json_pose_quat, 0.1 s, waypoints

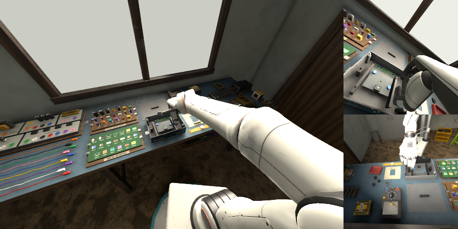R 510 191 75, 7 1 -100, 94 32 7, 13, tips 24 42 155, 25 91 157, 9 61 105, -14 57 94, -30 55 84. Base. Head 4 45. Camera 21 163 606, 70 5 -71, 8 -100 0
{"arm": {"position": [0.510, 0.191, 0.075], "rotation": [0.028, 0.581, 0.813, 0.025], "gripper": 0.013, "thumb": [0.024, 0.042, 0.155], "index": [0.025, 0.091, 0.157], "middle": [0.009, 0.061, 0.105], "ring": [-0.014, 0.057, 0.094], "little": [-0.030, 0.055, 0.084]}, "base": [0.000, 0.000, 0.000], "head": [0.076, 0.794]}

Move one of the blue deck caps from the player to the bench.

{"arm": {"position": [0.500, 0.205, 0.070], "rotation": [0.022, 0.572, 0.820, 0.027], "gripper": 0.014, "thumb": [0.024, 0.042, 0.154], "index": [0.025, 0.092, 0.157], "middle": [0.009, 0.062, 0.105], "little": [-0.030, 0.056, 0.084]}, "head": [0.093, 0.792]}
